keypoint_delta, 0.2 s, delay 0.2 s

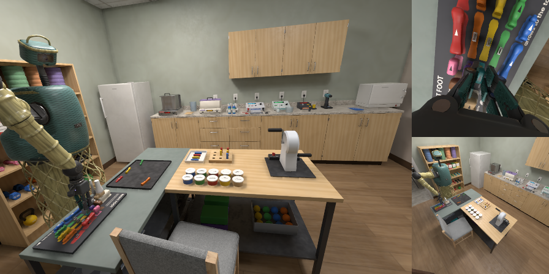R -724 644 799, 0 100 -1, -99 1 16, 15. Base. Camera 712, -2 33 94, 100 6 0

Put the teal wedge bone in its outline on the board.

R499506500493499502509499499 B500500500
